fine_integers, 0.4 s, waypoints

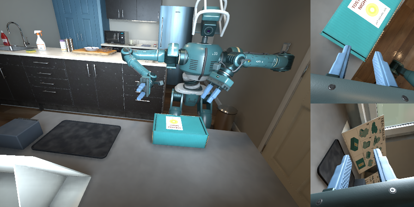R 460 -373 175, 98 -18 -11, 11 1 99, 40. L 494 -40 200, 20 -47 -86, -92 -38 -1, 40. Base. Camera 1138 -242 477, -89 -6 -46, -9 99 5
46012,-37346,17525,13589,11566,10071,4027,49363,-3983,19996,23115,-15488,6386,4000,0,0,0

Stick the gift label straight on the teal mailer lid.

done
